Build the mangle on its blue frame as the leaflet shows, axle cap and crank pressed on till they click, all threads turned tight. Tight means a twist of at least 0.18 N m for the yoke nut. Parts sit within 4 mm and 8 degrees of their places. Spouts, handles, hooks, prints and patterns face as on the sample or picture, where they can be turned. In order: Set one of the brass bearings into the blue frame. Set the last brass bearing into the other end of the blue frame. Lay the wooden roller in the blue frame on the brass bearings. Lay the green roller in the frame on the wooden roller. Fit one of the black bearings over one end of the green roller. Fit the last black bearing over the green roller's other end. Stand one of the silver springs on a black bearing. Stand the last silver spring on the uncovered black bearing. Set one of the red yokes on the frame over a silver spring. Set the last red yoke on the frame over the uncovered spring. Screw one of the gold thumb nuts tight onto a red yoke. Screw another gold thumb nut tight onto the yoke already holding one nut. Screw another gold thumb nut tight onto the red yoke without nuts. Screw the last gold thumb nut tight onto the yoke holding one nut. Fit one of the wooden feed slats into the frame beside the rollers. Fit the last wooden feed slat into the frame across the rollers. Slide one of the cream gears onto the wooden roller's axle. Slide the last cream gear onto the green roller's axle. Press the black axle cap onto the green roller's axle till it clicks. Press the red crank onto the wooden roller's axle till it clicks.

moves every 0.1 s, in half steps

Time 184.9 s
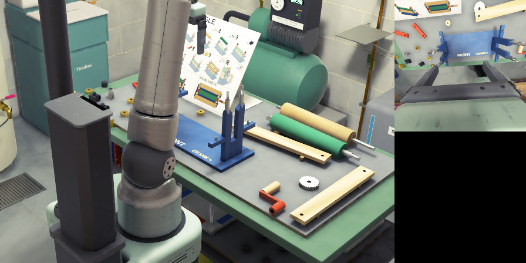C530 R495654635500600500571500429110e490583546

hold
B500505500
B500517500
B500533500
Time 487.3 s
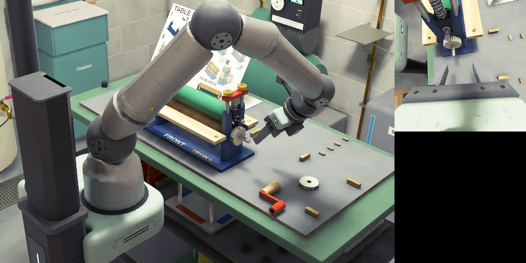C530 R552697585458584535574509567060e513598525

R577512462439506459500
R575530463441508458500
R571542467443508454500
R565550469444508453500
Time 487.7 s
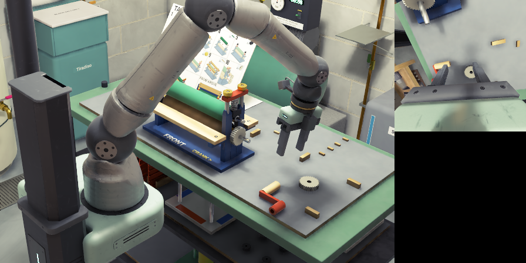C530 R568704577490599495581511557060e509594540

R559554471444508453500
R550554476451508455500
R539546482460506460500
R527534486471502470500
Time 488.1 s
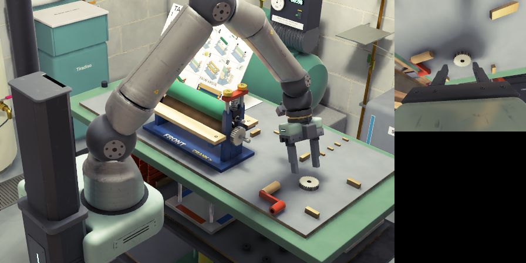C530 R578714572519591463586502550060e511598558

R517524492479500481500
R506512495490500490500
hold
hold
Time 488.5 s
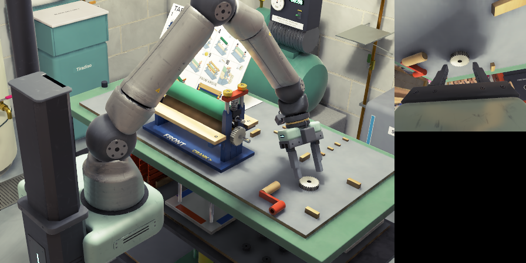C530 R579716572525587457586500550060e512600564

hold
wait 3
R502514496
R504526492
R504528492
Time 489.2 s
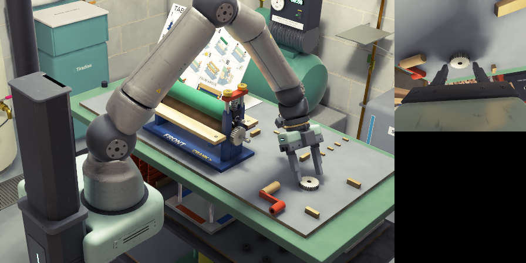C530 R580719571525587457586500550060e513601564

R501522494
R500512497
hold
hold
R500500500500502500460
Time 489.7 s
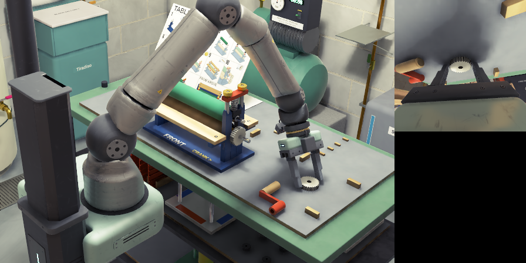C530 R580722570525587457586500550060e515602565

R500500500500502500460
R500500500500500500460
R500500500500500500490
R500500500500500500490
R500500500500500500490
